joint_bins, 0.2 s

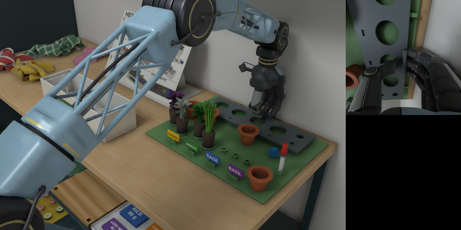R joints 22 60 0 54 0 61 5, 905 -343 48, 6 -3 -100, 89 -46 7, 14, tips 0 -20 176, 30 17 178, 0 18 178, -30 18 178. Torso joints 503. Base. Camera -190 -374 662, 81 27 -51, 31 -95 0

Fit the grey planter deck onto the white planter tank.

128 128 128 128 128 128 128 17 128 130 128 128 126 129 128 126 129 128 126 129 128 128 128 128
